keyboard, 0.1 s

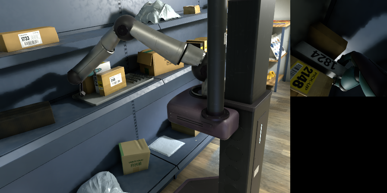R -308 323 1235, 65 9 75, -76 0 66, 29, tips 15 26 124, 24 70 125, 7 70 125, -10 43 56, -22 42 51. Base. Camera 1258, -4 39 92, 99 10 0

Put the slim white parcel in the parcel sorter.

> a2 r3 s2 i1 l1 x15
